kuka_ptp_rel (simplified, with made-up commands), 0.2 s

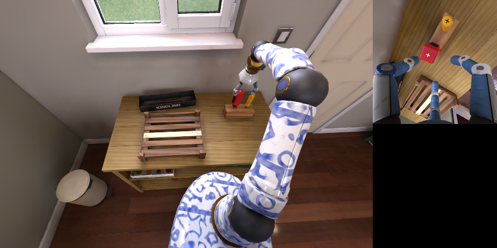R joints 15 42 20 69 -16 60 173, 672 -40 263, 19 -2 -98, -96 -23 -18, 72, tips 0 -44 146, 39 22 147, -38 22 147. Torso joints 577. Base. Camera 12 163 811, 57 10 -82, 17 -99 0

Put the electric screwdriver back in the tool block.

PTP_REL {A1 2.44, A2 -12.22, A3 -0.79, A4 20.04, A5 1.88, A6 -15.97, A7 0.86}
GRIP(72.5)
